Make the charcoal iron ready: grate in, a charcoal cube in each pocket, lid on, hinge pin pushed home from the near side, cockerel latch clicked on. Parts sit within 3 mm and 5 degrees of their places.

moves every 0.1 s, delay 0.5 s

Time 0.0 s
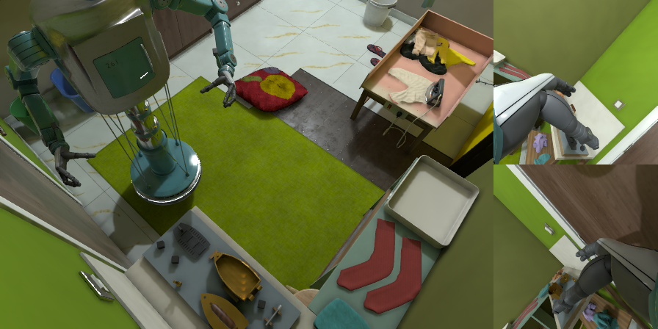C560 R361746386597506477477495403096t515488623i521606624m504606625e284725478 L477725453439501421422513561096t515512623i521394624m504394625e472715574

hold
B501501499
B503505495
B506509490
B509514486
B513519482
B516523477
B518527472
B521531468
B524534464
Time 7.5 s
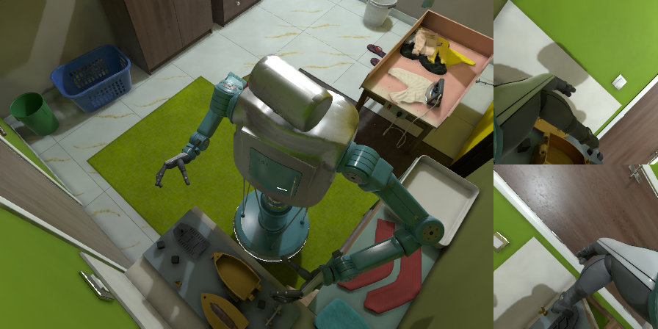C560 R436774385507506400400495493092t515488623i519606624m504585623e494747488 L534752295406501535535513593096t515512623i521394624m504394625e649737330

hold
hold
hold
hold
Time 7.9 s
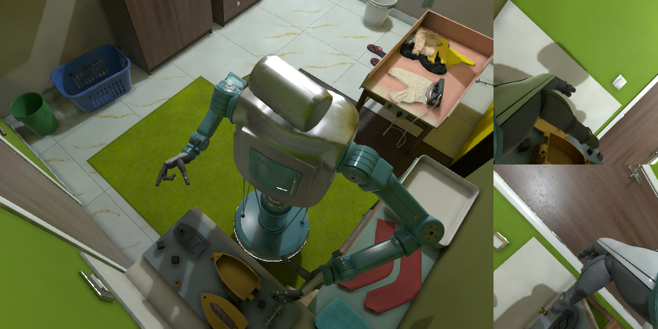C560 R436774385507506400400495493072t515488623i515605624m506544579e494747488 L534752295406501535535513593096t515512623i521394624m504394625e649737330

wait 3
Li498500500m500512501
Li496500500m500543488
Li495500500m501559464
Li496500500m502546454
Lm502522464
hold
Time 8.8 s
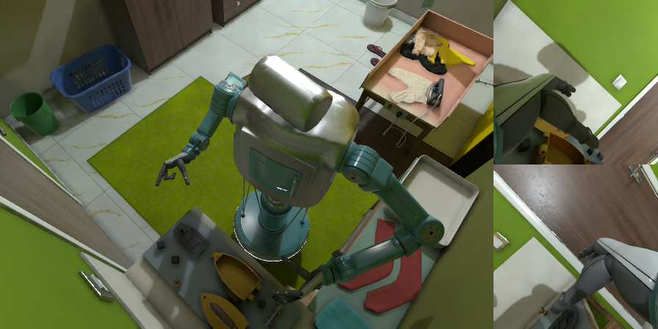C560 R436774385507506400400495493072t515488623i515605624m506543574e494747488 L534752295406501535535513593096t515512623i521394624m504394625e649737330

Lm500502493
Lm500501495
hold
hold
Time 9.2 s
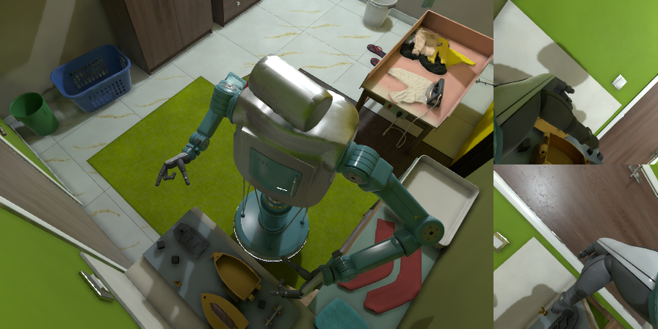C560 R436774385507506400400495493072t515488623i515605624m506543574e494747488 L534752295406501535535513593074t515512623i517395624m505451595e649737330

hold
hold
hold
hold
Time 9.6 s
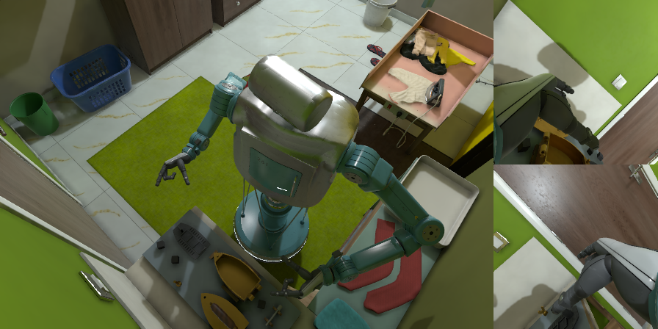C560 R436774385507506400400495493072t515488623i515605624m506543574e494747488 L534752295406501535535513593072t515512623i516395624m506456576e649737330

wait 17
R501499496503500506500t500505502i500489502 L501505493499500494500t500495501i500510501
R502498492506500512500t500511502i500484502 L502511485498499488500t500489501i500516501
R503498490507500516500t500511501i500484501 L502515482497499484500t500489501i500516501
R504498490508499518500t500512500i500489500 L502517484497499483500t500487500i500513500
R504499490509498518500t500510500i500489500 L503518485497498482500t500488500i500513500
R504499490509498518500t500511500i500488500 L503518486497497482500t500487500i500513500
R504500490508497517500t500512500i500489500 L502519488497497482500t500487500i500507500
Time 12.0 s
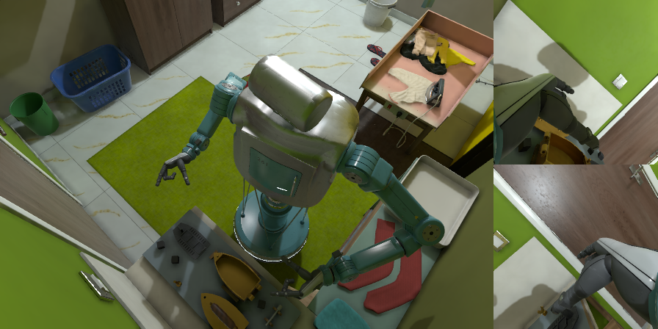C560 R436774385507508401401492492070t515488623i515603624m506543574e494747488 L534753294406504535535513593070t515511623i516397624m506457575e649736329

R504500490508497517500t500510500i500495500 L501519489497497482500t500488500i500505500
R503501490509496517500t500510500i500495500 L501519490496497482500t500497500i500504500
R503501491509496517500t500498500i500498500 L501519491496497482500t501482497i502522495m500500497
R503500491509495517500t500510498i501485497m500500499 L500520491496497483500t500499500i500502500m500500499
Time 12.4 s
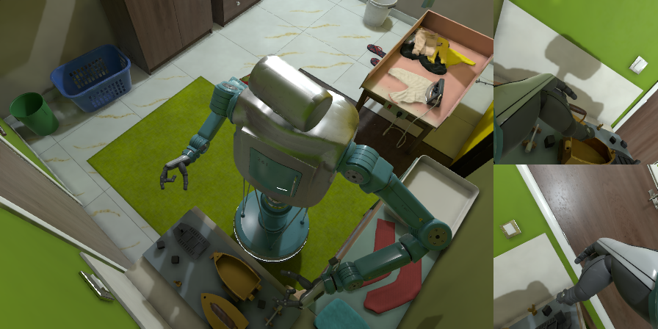C560 R437774381504520402406469489046t515503625i515585626m506543574e496750485 L536761287410528533536508593045t515496624i516416625m506457575e649729323

R504500490509495517500t500501500i500498500m500501500 L499521491496496483500t500498500i500501500
R504501490509494517500t500505500m500500501 L498523492496496483500i498490502m500500502
R503501491510494516500t500509499i500495499m500501500 L497523493496496483500i499495501
R503501491510494516500t500502500i499503500m500500501 L497520493496496485500
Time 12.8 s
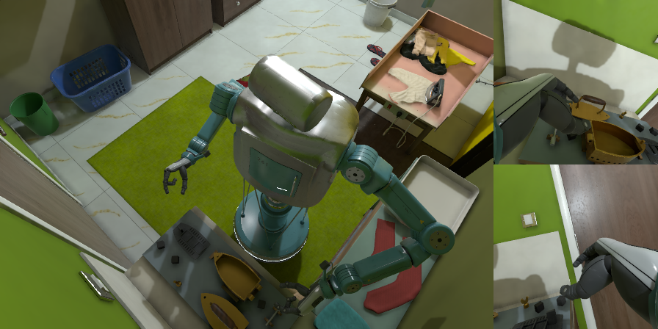C560 R439774377502533406417448480029t515515625i515575626m506543574e495752484 L537770282419552527533503594027t515483624i516425625m506457575e647726319

R504501491509493515500 L497516495497497488500
R504502491510492515500 L498509497498498494500
R503502491510492515500
R503502491510492515500
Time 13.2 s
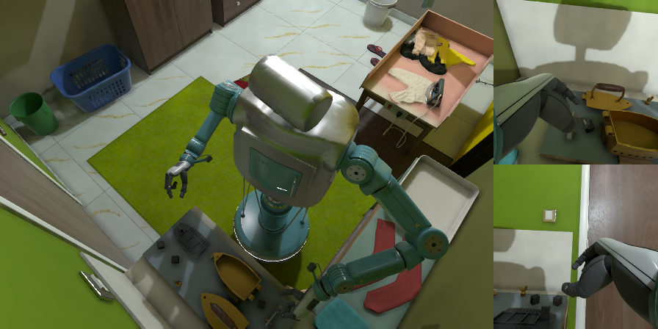C560 R440775372498547412437431465023t515519624i516571625m506544574e488752484 L537781277435574519528500596021t515479624i516429625m506457574e641731316

R503502491510492515500
R503502491510491514500
R503502491511491514500
R503503491511490513500
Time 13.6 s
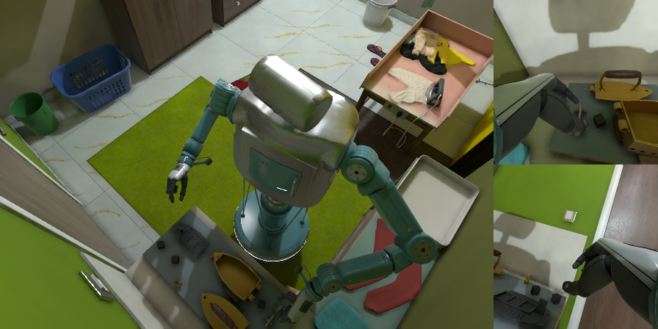C560 R442776369495558419458425449021t515522624i515572625m506544575e479751484 L536787275445583514524500597022t515479624i515427625m506457575e637735315

R503503491511490513500
R503503491511490512500
R503503491511489512500
R503503491511489512500
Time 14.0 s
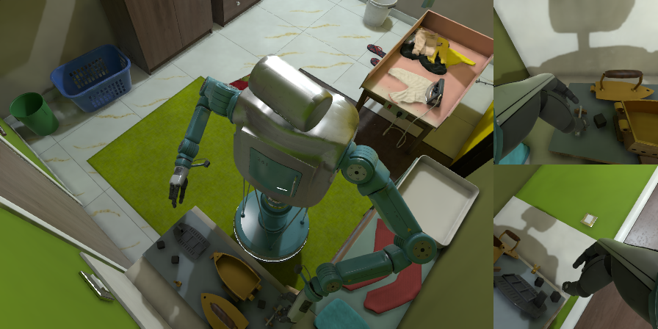C560 R443778365491568427481427434022t515521624i515572625m506544575e466746484 L536787275445582514524500597022t515479624i515427626m506457575e638735315

R503504491511489512500
R503504491512488511500
R503504491512488510500
R502504491511489509500
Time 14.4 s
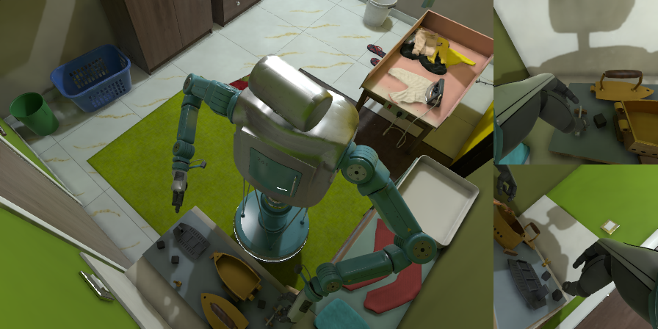C560 R444779362487576436502436424022t515521624i515572625m506544575e454741481 L536787275445582514524500597022t515479624i515427626m506457575e638735315

R501504492511489509500e476480473
R501505493511489509500e483488477
R501506493512489508500e488496479
R502506492512488508500e491502479
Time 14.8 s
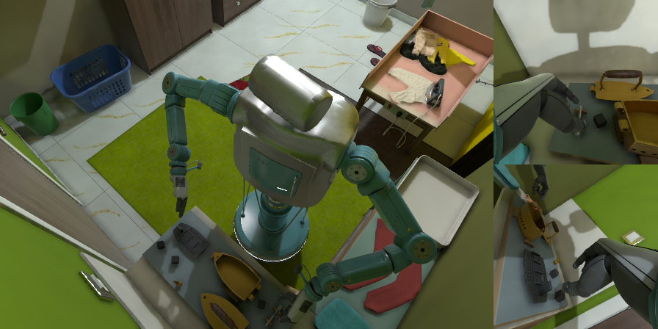C560 R445781359483583446525451417022t515521624i515572625m506544575e436730472 L536787275445582514524500597022t515479624i515427626m506457575e638735315

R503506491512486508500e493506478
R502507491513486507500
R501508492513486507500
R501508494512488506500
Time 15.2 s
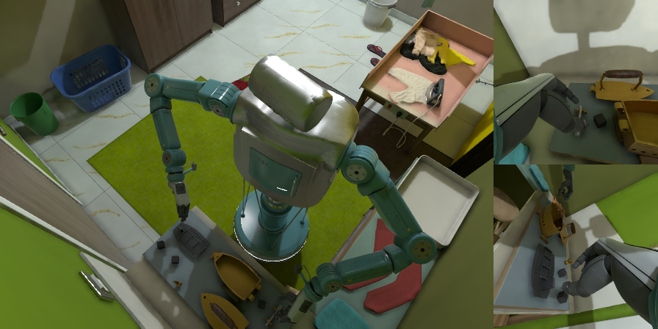C560 R445783356479588457544470416022t515521624i515572625m506544575e425721460 L536787275445583514524500597022t515479624i515427626m506457575e638735315

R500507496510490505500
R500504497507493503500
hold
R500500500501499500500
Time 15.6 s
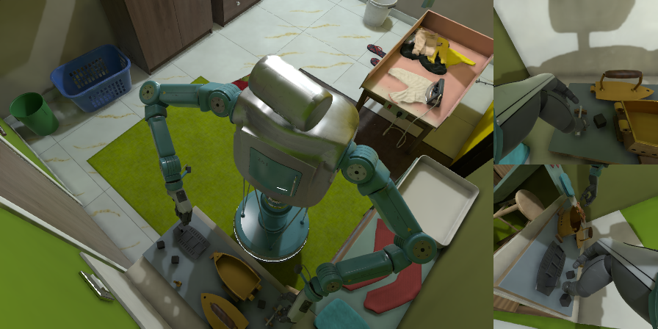C560 R446786353475592469562491422022t515521624i515572625m506544575e422723451 L536787275445582514524500597022t515479624i515427626m506457575e637735315

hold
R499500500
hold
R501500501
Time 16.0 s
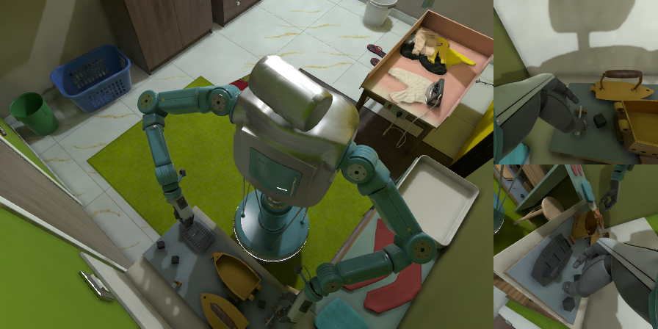C560 R446789351472594479573507432022t515521624i515573625m506544575e421727443 L536787275445582514524500597022t515479624i515427626m506457575e637735315

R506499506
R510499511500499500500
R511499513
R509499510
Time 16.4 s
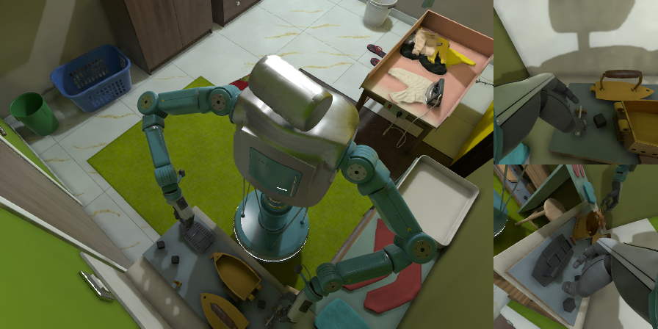C560 R446789351472594479573507432022t515521624i515573625m506544575e421727443 L536787275445582514524500597022t515479624i515427626m506457575e637735315

R505500506500500500500
hold
hold
R500501499
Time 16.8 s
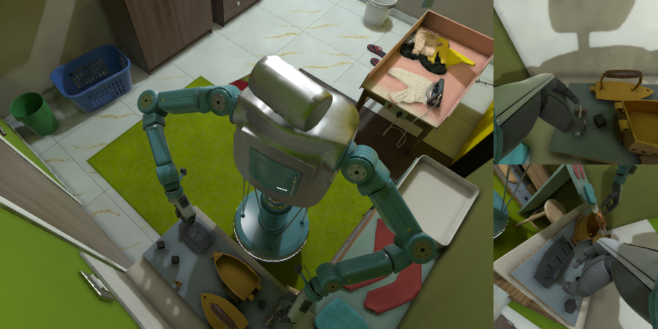C560 R448789354472594479574507433022t515521624i515573625m506544575e421725445 L536787275445582514524500597022t515479624i515427626m506457575e638735315

R498510498500499500500
R495520496
R494523495
R494520496t500503500i500498500
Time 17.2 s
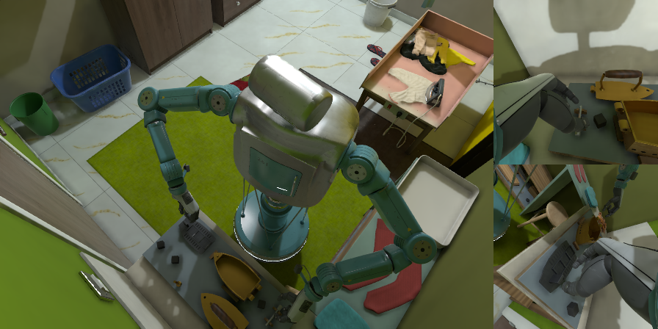C560 R450789357472594479574507433022t515521624i515573625m506544575e421725447 L536787275445582514524500597022t515479624i515427626m506457575e638735315

R496515497t500504500i500496500
R497511498t500501500i500499500
R498506498t500510498i501490498m500500498
Rt500501500i500498500m500500499
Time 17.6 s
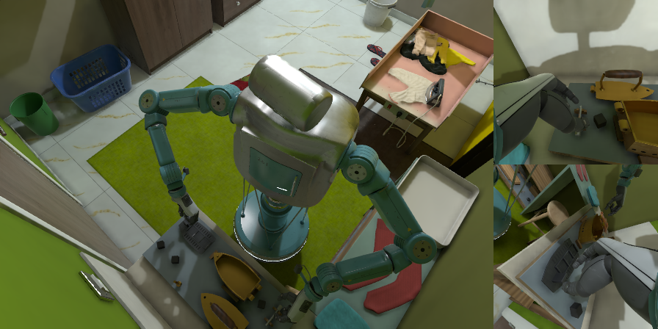C560 R449794355472594479575507434022t515521624i515573625m506544575e422727446 L536787275445582514524500597022t515479624i515427626m506457575e638735315

R500500500t501510498i501490498m500500499
Rt502521493i503479493m500500497
Rt504536484i506465483
Rt504536483i506466483m500500497
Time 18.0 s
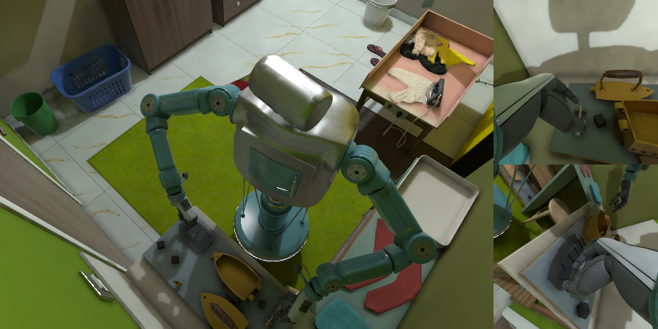C560 R447800354472594479575507434018t515524624i515570625m506544575e422730444 L536787275445582514524500597022t515479624i515427626m506457575e637735315

Rt504536483i506465482m500500497
Rm500500497
Rm500500497
Rt504536482m500500497
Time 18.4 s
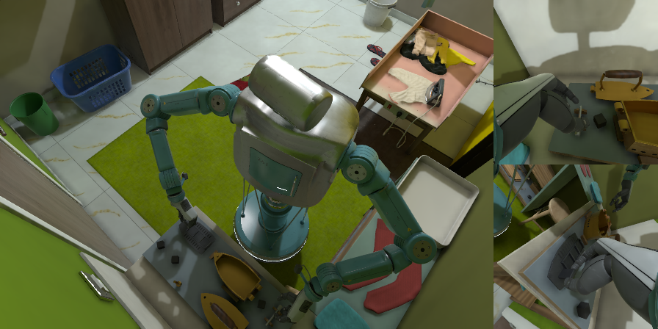C560 R447800354472594479575507434008t516530623i516564624m506544572e423730444 L536787275445582514524500597022t515479624i515427626m506457575e637735315

hold
R500494500m500500497
R500483500
R500473499
R501468499500500501500t504535483i506464481m500501498
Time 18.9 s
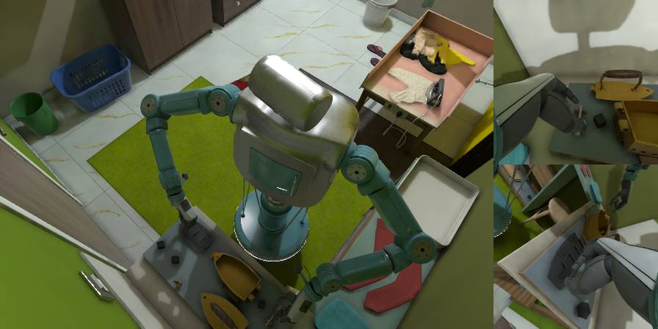C560 R447800354473594479575507434007t516531623i516563624m506544567e423730444 L536787275445582514524500597022t515479624i515427626m506457575e637735315

R506462494501500501500
R515456486502500502500t508533484i506463480
R523455477503500503500
R528458472504500504500
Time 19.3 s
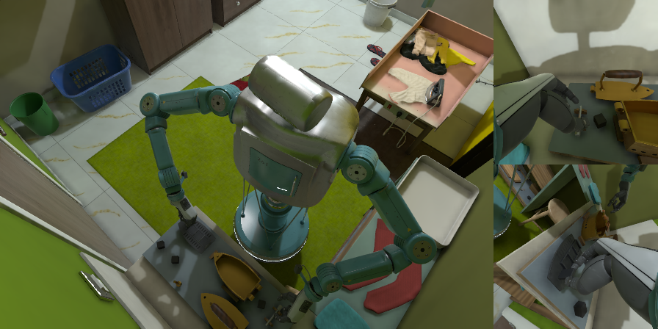C560 R447796354472594479575507434007t515532623i516564625m506544564e422729444 L536787275445582514524500597022t515479624i515427626m506457575e638735315

R531461469504500504500t512533485
R533464468503500503500
R534467467503500503500
R536470465503500504500
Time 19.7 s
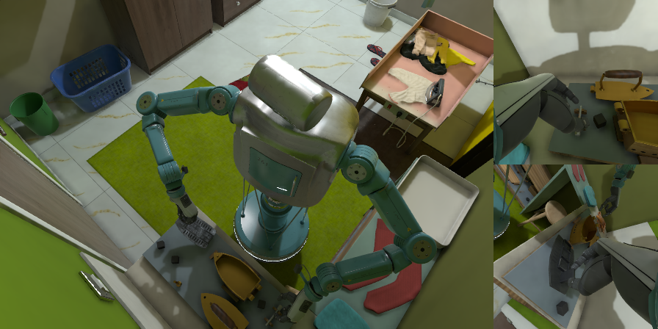C560 R451780350470593481574511434006t510534622i517565625m506545563e420726441 L536787275445582514524500597022t515479624i515427626m506457575e637735315

R538476463503500504500
R540483461503500504500 L500500500
R538495464503500503500
R533510468502500503500
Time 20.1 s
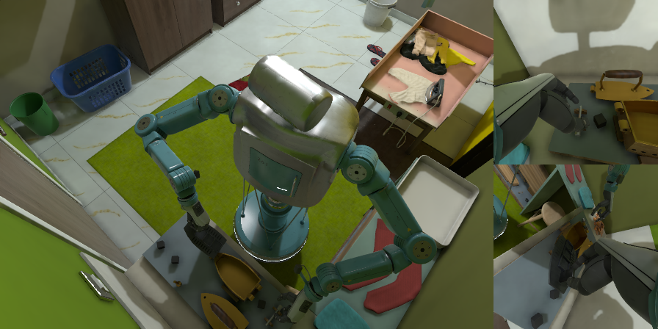C560 R466763336464592487573520435007t513533622i516565625m506545563e423730411 L536787275445583514524500597022t515479624i515427626m506457575e637735315

R524523477502500503500
R513528488501499502500
R505524496
R501516500e500505503
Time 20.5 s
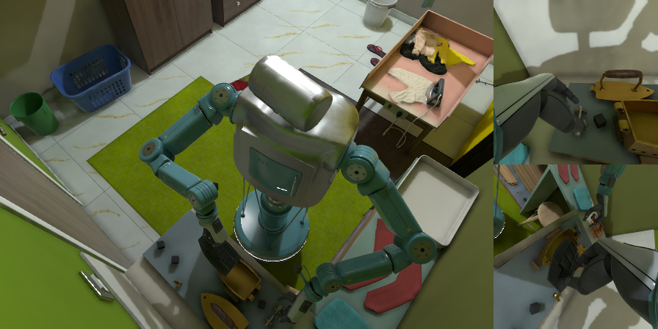C560 R480756322458590492572527436007t515533623i516565625m506545563e431728390 L536787275445583514524500597022t515479624i515427626m506457575e637735315

R501508500
R500503500500500500500
hold
hold
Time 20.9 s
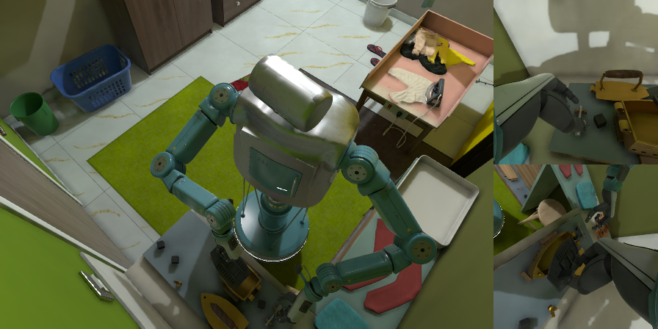C560 R488765314454589495571533437007t516533623i516565625m506545563e442730378 L536787275445582514524500597022t515479624i515427626m506457575e637735315

R501505499500498499500
R501512498500497498500
R503515496
R506513495
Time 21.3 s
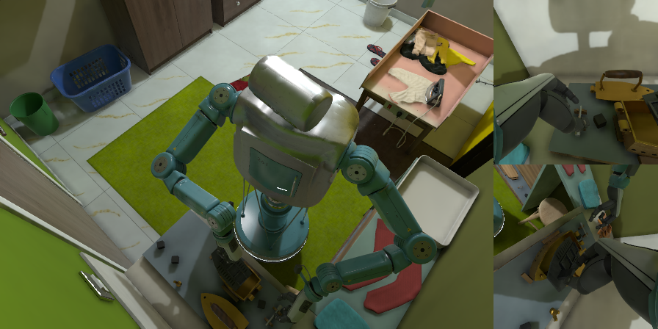C560 R488769314454589495571533437007t516533623i516565625m506545563e442732379 L536787275445582514524500597022t515479624i515427626m506457575e637735315

R509512493
R511513491
R510514491
R509515493
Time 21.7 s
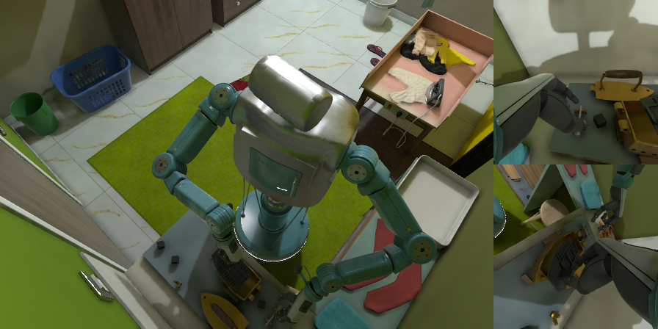C560 R488772314455589494573532439007t517533623i516565625m506545563e442733379 L536787275445582514524500597022t515479624i515427626m506457575e637735315

R506516495
R503516498499499499500
R498517503497499497500
R494518506496500496500
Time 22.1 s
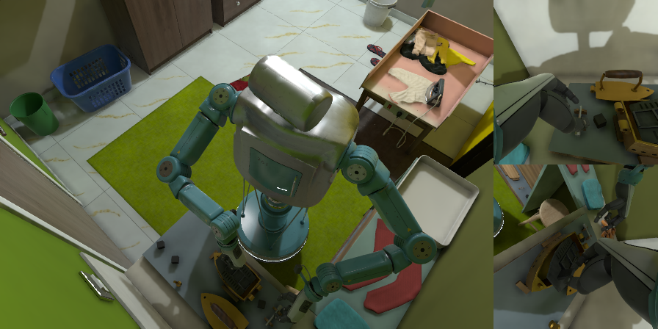C560 R493779310455589494573532439007t517533623i516565625m506545563e447736377 L536787275445582514524500597022t515479624i515427626m506457575e637735315

R493519508495500495500
R494520507495500495500
R495521506496500495500
R497519504496500496500t503537482i507467482
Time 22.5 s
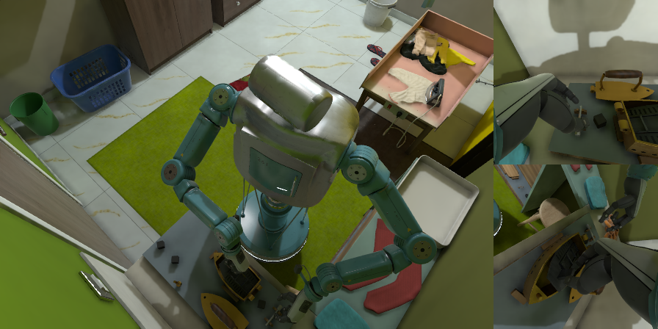C560 R494786309457590493574531440007t517533623i516565625m506545563e448739378 L536787275445582514524500597022t515479624i515427626m506457575e637735315

R499512502
R501505501499500499500t502539481i506469484
hold
hold
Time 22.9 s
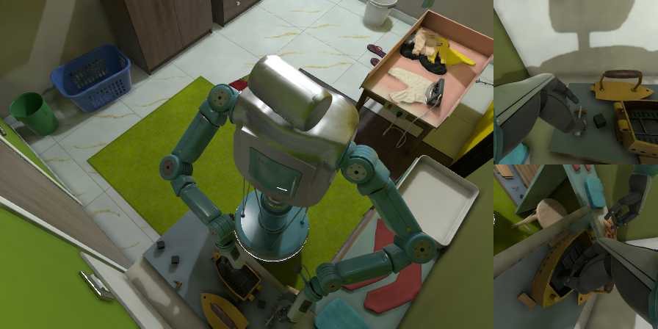C560 R491795311463592487575521438008t518529624i516561624m506545563e445745387 L536787275445582514524500597022t515479624i515427626m506457575e637735315

R500499500500500500500
hold
R501499500500500500500
R501500500
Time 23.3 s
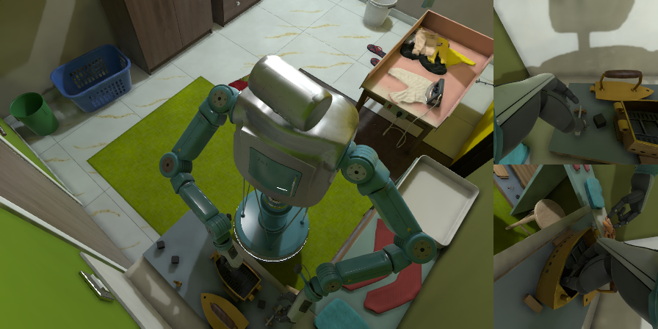C560 R490798312465592484576518437009t519529624i516561623m506545562e444746390 L536787275445582514524500597022t515479624i515427626m506457575e637735315

R500499500500500500500t501539481
R500499500500500500500
hold
hold
R500499500500500500500
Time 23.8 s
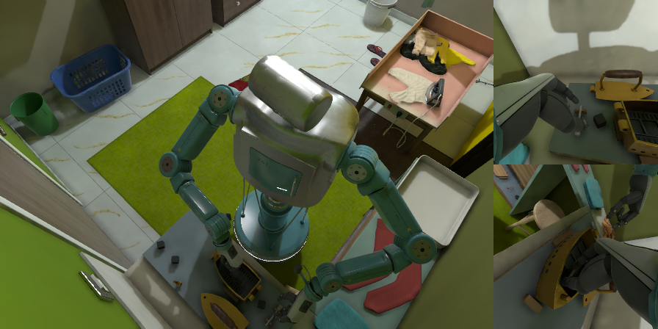C560 R490798312466592483576517437009t519529624i516561623m506545562e444747390 L536787275445582514524500597022t515479624i515427626m506457575e637735315

hold
Rt500539481
R500499500500500500500
hold
R500501500t499523492i503481493
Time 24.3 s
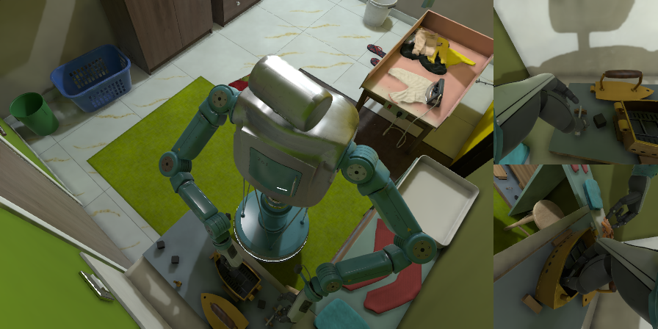C560 R490798312466593483576516437009t518529624i516561623m506545562e443747390 L536787275445582514524500597022t515479624i515427626m506457575e637735315

Rt500502500i500498500
Rt501499500i500501500
Rt501499500
Rt500499499i500502499
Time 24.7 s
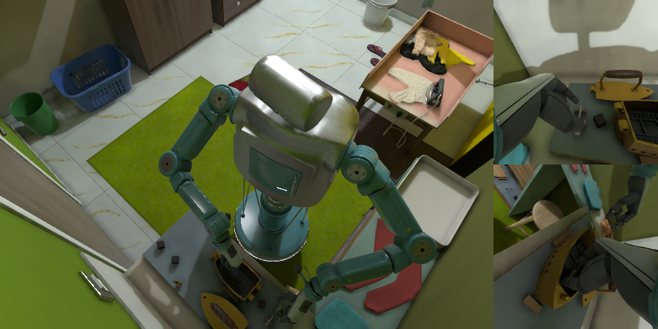C560 R490797312467593482576515437009t518529624i516561623m506545562e443747391 L536787275445582514524500597022t515479624i515427626m506457575e637735315

Ri500501500
R501495500501501501500i500501500
R501486500502503501500t497500500i499505502m500499508
R501479500499506500500t497495500i499509501
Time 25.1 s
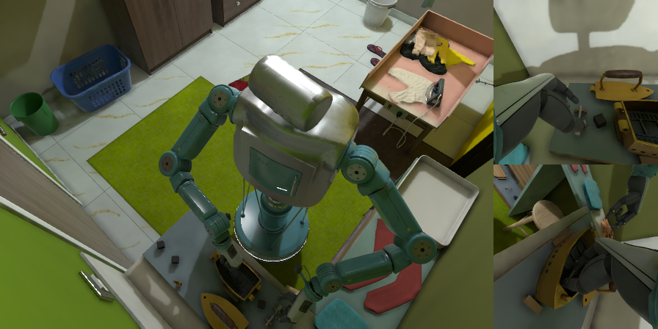C560 R490798312467593482576515437012t518526625i516563624m506545563e443747391 L536787275445582514524500597022t515479624i515427626m506457575e637735315

R498478501495511497500i500508501
R495480503492515495500
R493482504490516494500m500500502
R490484505490517494500m500500504
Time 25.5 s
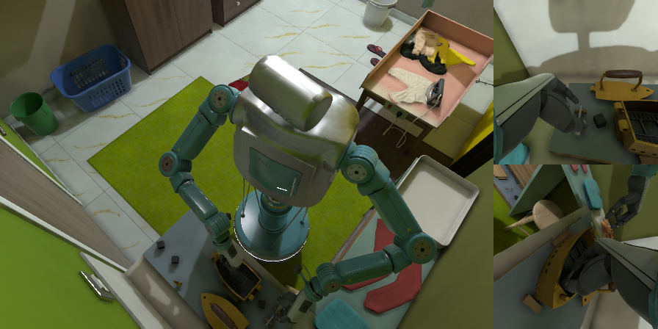C560 R490796312466593483576516437014t518526624i516564624m506545563e443746390 L536787275445582514524500597022t515479624i515427626m506457575e637735315

R488486505491517493500
R487489506491516493500
R486492506491516493500
R485493507492517493500
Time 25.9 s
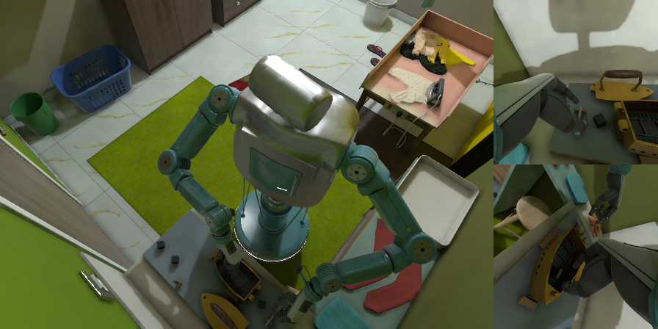C560 R489787313468593482564507424022t515521624i515573625m506544570e442746392 L536787275445582514524500597022t515479624i515427626m506457575e637735315

R484495507492517493500
R484496507492516493500
R484498507492516493500
R484498507492517492500
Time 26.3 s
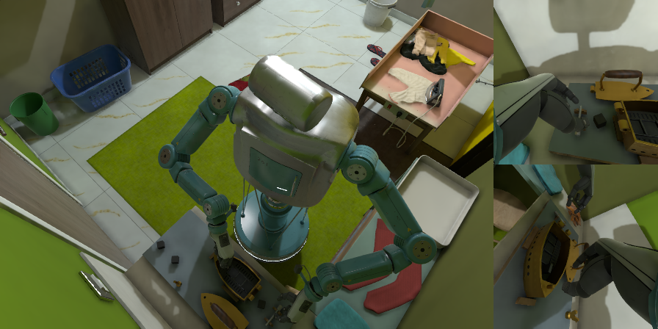C560 R484781315473593476541488410022t515521624i516573625m506543574e440751403 L536787275445582514524500597022t515479624i515427626m506457575e637735315

R484499507492517492500
R484500506492516492500
R484501506493516492500e506508517
R484502506493517491500e507507516
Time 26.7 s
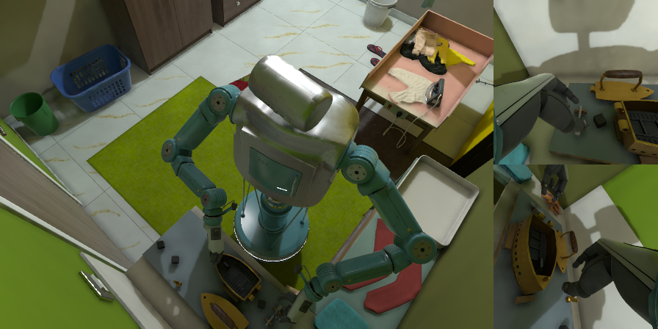C560 R478779317476593472520476405023t515521624i516573625m506543574e441755410 L536787275445582514524500597022t515479624i515427626m506457575e637735315

R484502506493517491500e509508515
R484502506493516491500
R484503506494516491500
R484504506494516490500
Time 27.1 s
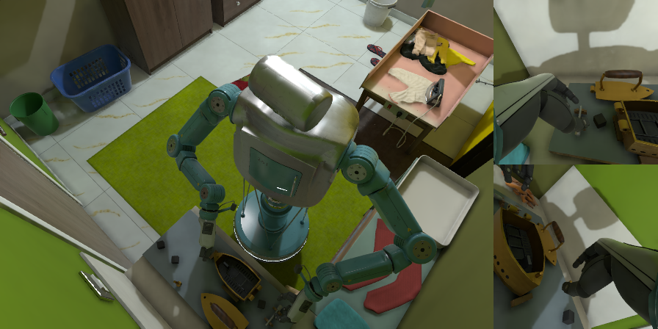C560 R471779320480592466493465407023t515521624i516573625m506543574e443759418 L536787275445582514524500597022t515479624i515427626m506457575e637735315

R485504506494516490500
R485505506494516490500
R484505506494516490500
R484505506494516490500
